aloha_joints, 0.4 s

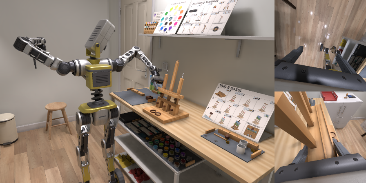R joints 126 54 81 124 -139 -15 -146, -234 -472 188, -76 15 -63, 1 97 22, 78. L joints -20 126 35 105 125 -90 32, 381 315 330, 0 0 -100, 0 -100 0, 110. Torso joints 465. Base. Camera -1375 502 612, 80 -52 -29, -54 -84 3
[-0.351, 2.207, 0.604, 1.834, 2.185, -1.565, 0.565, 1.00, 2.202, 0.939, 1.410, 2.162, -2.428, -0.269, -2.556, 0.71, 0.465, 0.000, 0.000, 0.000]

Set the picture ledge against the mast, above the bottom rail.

[-0.352, 2.208, 0.604, 1.834, 2.185, -1.565, 0.566, 1.00, 2.183, 0.960, 1.461, 2.164, -2.422, -0.237, -2.530, 0.62, 0.465, 0.000, 0.000, 0.000]
